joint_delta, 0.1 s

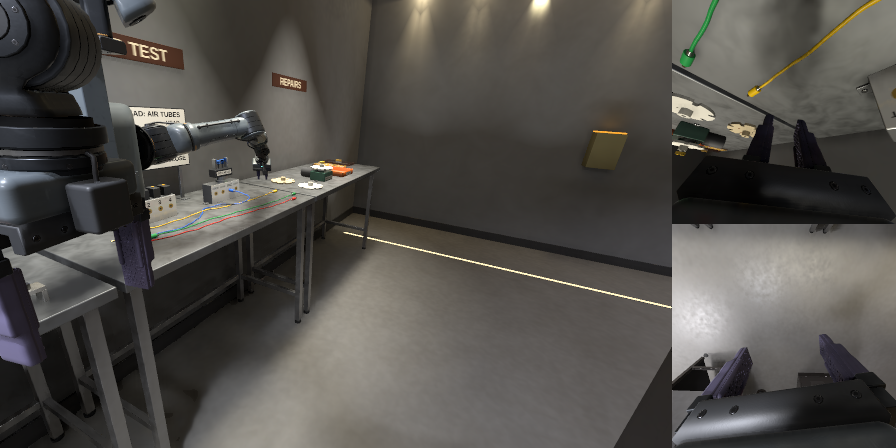R joints 133 -9 119 76 83 46 -148, 531 -408 297, 0 0 -100, 0 100 0, 94. L joints 112 53 97 67 34 11 -110, 62 966 110, -24 57 -79, -92 -39 0, 30. Torso joints 376. Base. Camera 776 -585 470, -17 92 -35, 98 20 7

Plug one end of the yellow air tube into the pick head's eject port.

L488536518446496459436500 B500500500
